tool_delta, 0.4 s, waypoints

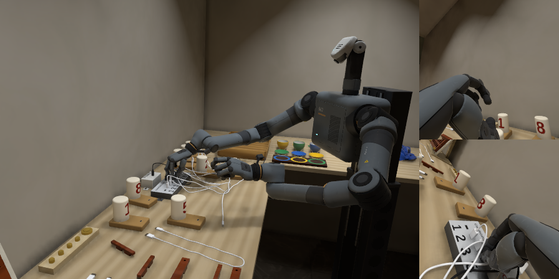R -150 545 1351, -21 97 -13, -88 -24 -41, 0, tips 17 42 122, 24 51 124, 6 56 124, -14 42 57. L 29 423 1095, -85 47 23, 52 69 51, 12, tips 17 -26 108, 26 -66 109, 6 -44 75, -13 -40 66. Base. Camera 607, 1 26 97, 100 -3 0

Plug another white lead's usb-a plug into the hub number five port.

R499494518501500500501t504531483i499483492m500483491r500500500 L500500501500500500501t500500500i500500500m500500499r500500500 B500500500
